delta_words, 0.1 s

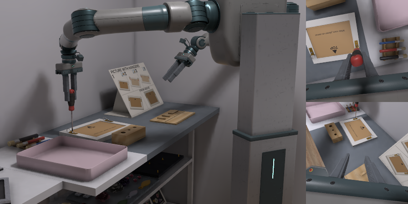R 79 336 2134, -64 71 -29, -41 1 91, 50. L -385 388 1878, 0 100 0, -56 0 -83, 33. Base. Camera 580, 0 21 98, 100 0 0

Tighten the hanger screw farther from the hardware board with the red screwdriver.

R right 0 L up 1 near 2 ccw 36 close 32 B500500500
